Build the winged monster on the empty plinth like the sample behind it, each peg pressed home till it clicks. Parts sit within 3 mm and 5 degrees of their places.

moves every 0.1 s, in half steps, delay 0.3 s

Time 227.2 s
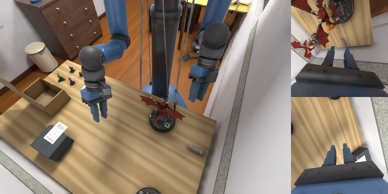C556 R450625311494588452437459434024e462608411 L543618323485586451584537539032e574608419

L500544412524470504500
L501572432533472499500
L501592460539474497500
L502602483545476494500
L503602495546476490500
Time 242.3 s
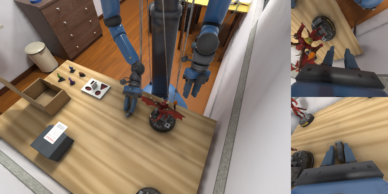C556 R469667341477552418410521538031e448603453 L543636342487593467594522526034e580606432

hold
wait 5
R500480497
R498464488504500499500
R497464468516502492500
R497470446528502484500
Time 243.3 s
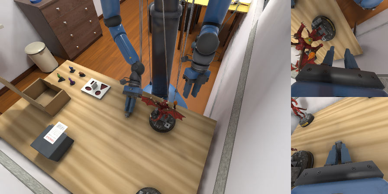C556 R469665340477552418410521538016e448602453 L543636342487593467594522526034e580606432

R497478424537502479500
R498486413542502478500
R500488406546502477500
R500488406548502476500
R503486407549502475500
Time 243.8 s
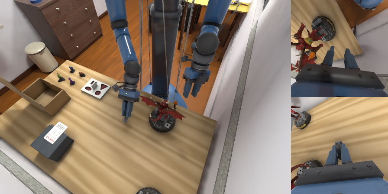C556 R468658327483572432414522545016e457606447 L544635343487593467594522526034e580606432

R510484411549502475500
R540480436548502476500
R577476470548502476500
R599478509548504476500
R606480537546504475500
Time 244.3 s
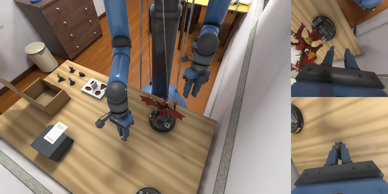C556 R472654301504597476420518557016e466604395 L543636342487594467594522526034e580606432

R606482550546502475500
R606484553548502476500
R598488549545504479500
R591492544540504480500
R573504535532502482500
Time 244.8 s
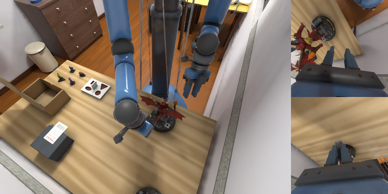C556 R497649308524596515424509565016e470597379 L544636342487593467594522526034e580606432

R553518526523502487500
R531526516512502493500
R511526507
R501516502
R500506500500500500500
